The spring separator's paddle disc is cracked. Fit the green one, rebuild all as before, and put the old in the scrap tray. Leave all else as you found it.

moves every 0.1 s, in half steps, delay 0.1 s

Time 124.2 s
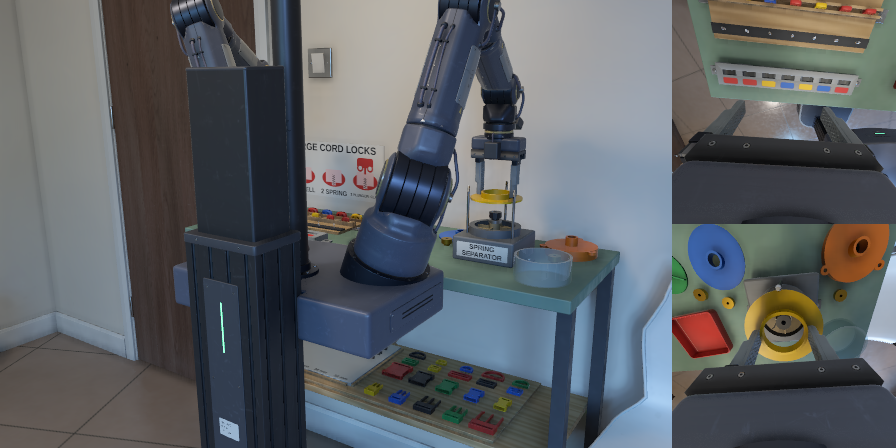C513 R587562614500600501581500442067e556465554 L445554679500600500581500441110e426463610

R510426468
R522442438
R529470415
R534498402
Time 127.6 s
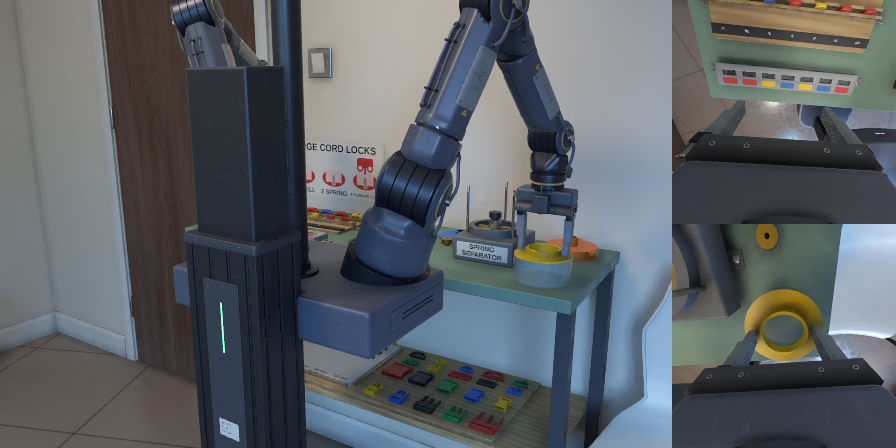C513 R602585573500600500581500442080e564466541 L445554679500600500581500441110e426463610

R499422497500538500500
R497414503500572500500
R488414530500594500500
R478422556500602500500
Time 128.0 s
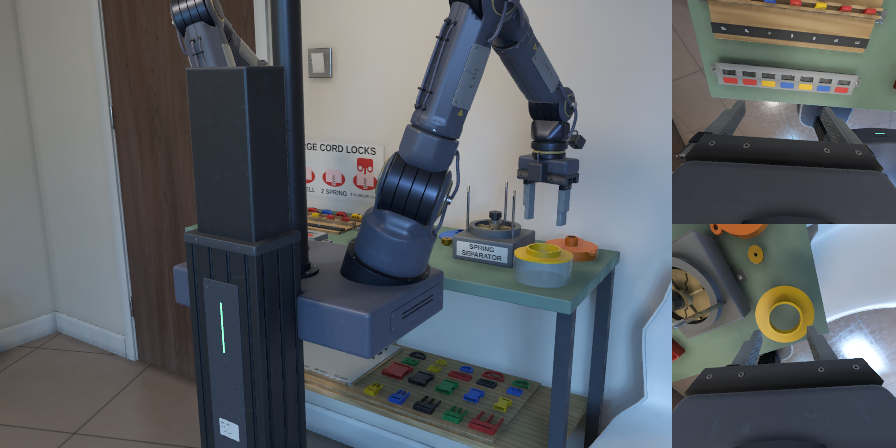C513 R602567574500600501554500416057e558463530 L445553679500600500581500441110e426463610

R472432571499604502500
R470442576499606502500
R470458578500604500500
R470468583500608500500
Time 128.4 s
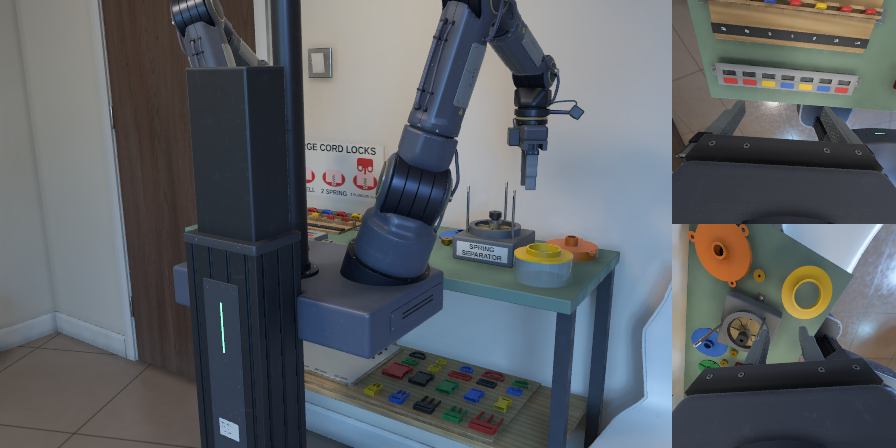C513 R596553590500600500479500402042e555462531 L445554679500600500581500441110e426463610

R470480578502606501500
R470492576502606501500e472500573
R473506569502604501500
R476518562500602500500
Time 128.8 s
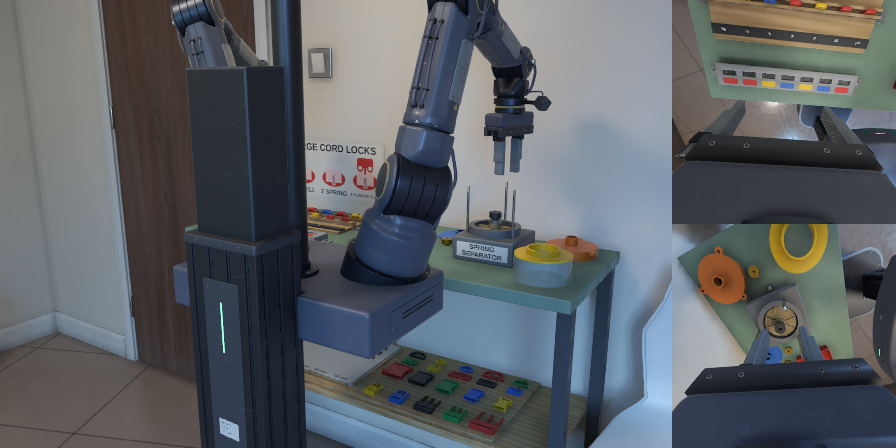C513 R590550608500600500415500447042e550461545 L445554679500600500581500441110e426463610

R489532534500594500500
R496546511503580499500
R499558497503546499500
R500570496
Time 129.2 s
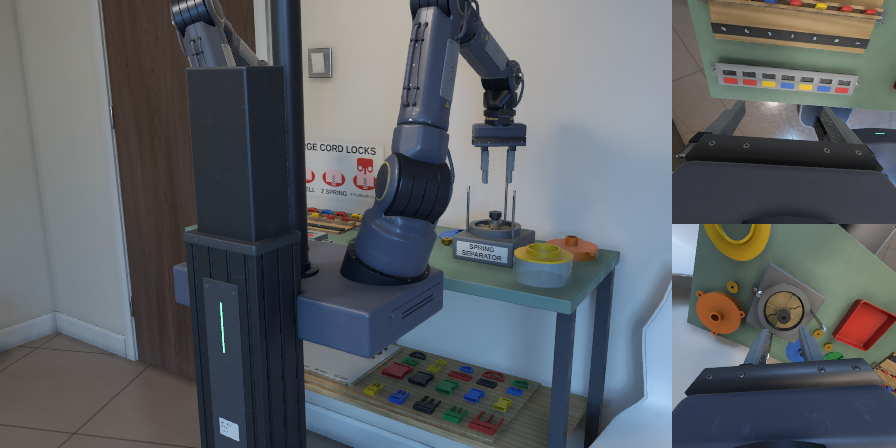C513 R587558614500600500400500509042e545463558 L445554679500600500581500441110e426463610

R501572496500502500500
R501566496
R501548498
R499532497500500500474
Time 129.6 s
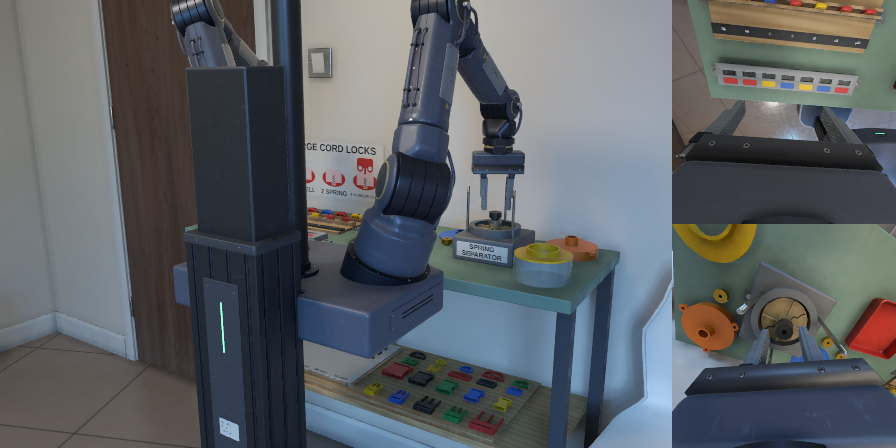C513 R587573614500600500401500512042e546467567 L445554679500600500581500441110e426463610

R499516497
hold
hold
hold
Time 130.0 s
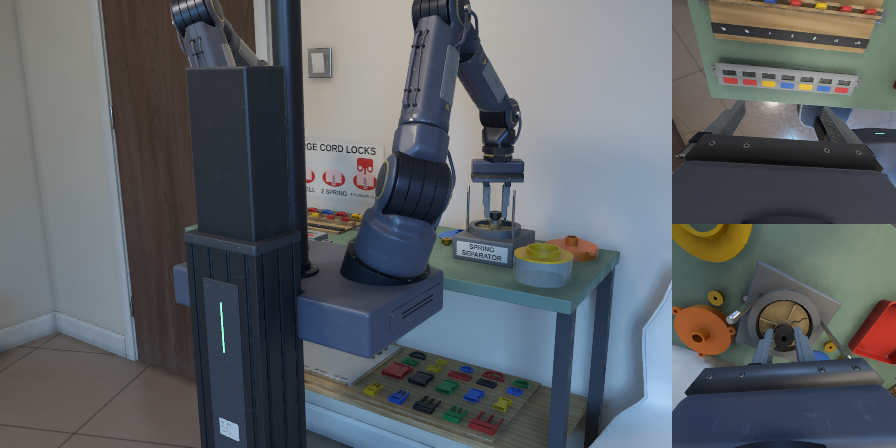C513 R587577614500600500401500512027e547468569 L445554679500600500581500441110e426463610

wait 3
R501498498500452500500
R501498498500406500500
R501498498500390500500
R499498497502390501500
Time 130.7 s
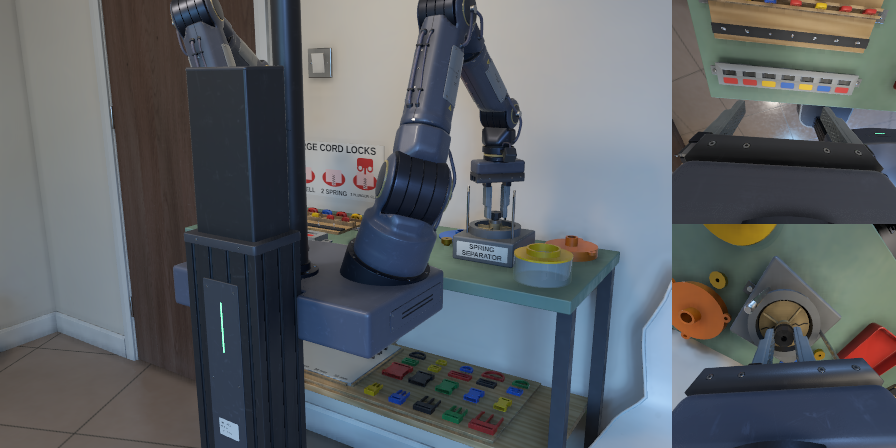C513 R587577614500600500403500477027e550468567 L445554679500600500581500441110e426463610

R499498497502390501500
R499498497500390500500
R499498497500390500500
R499498497500388500500
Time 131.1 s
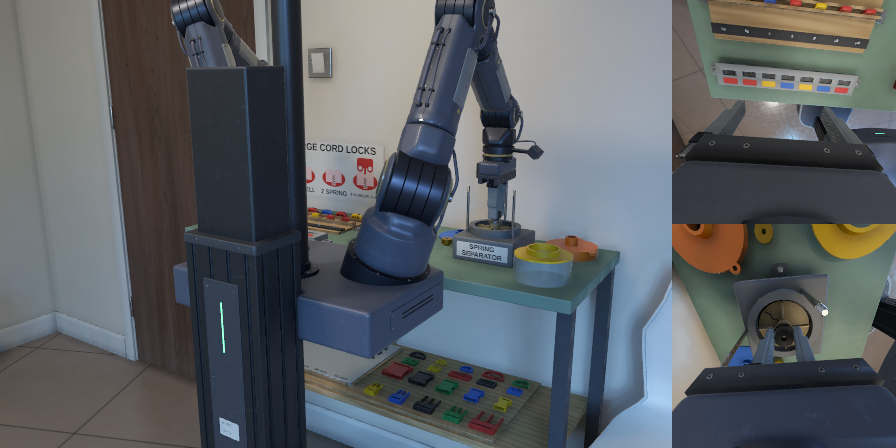C513 R588577614500600500451500413027e557468562 L445554679500600500581500441110e426463610

R497498497500392500500
R497498497500388500500
R498498495500390500500
R498498495500390500500
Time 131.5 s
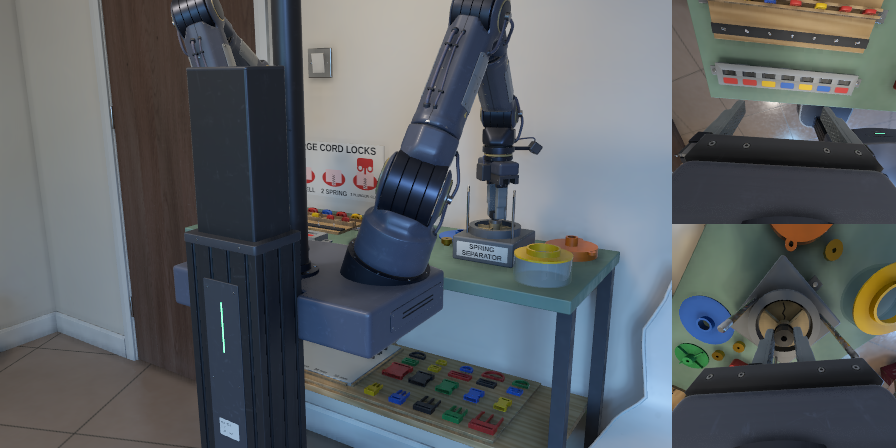C513 R588577615500600500533500406027e563469558 L445554679500600500581500441110e426463610

R498498495500390500500
R498498495500392500500
R498498495498392499500
R498498493498390499500
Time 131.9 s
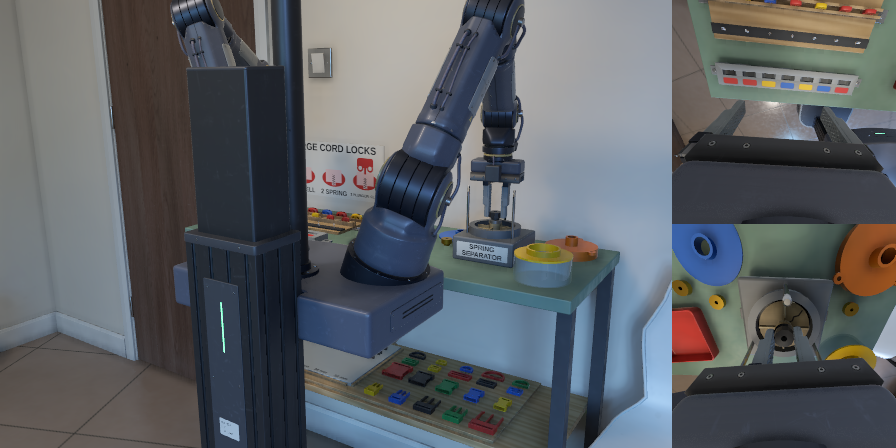C513 R587577615500600501592500461027e568470555 L445554679500600500581500441110e426463610

R500498494498388499500
R500498494498388499500
R500498494498390499500
R500498494501392498500
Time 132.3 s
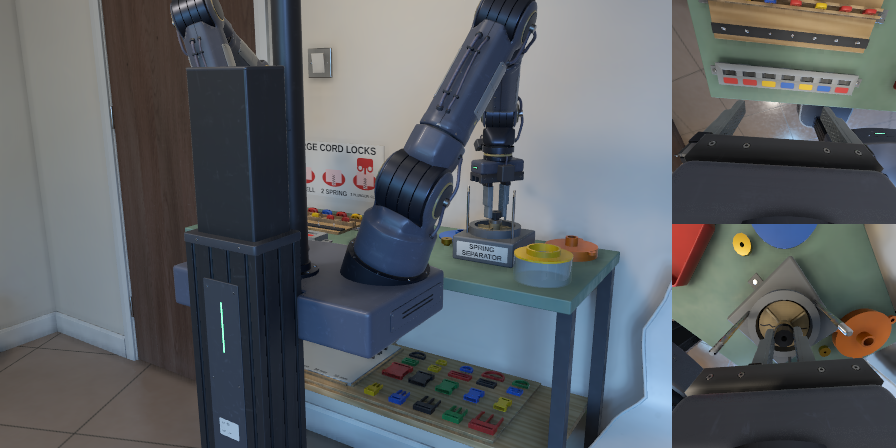C513 R587577615500600500590500543027e573472552 L445554679500600500581500441110e425463610

R500498494501390498500
R502498494501390498500
R502498494501392498500
R502498494501390498500
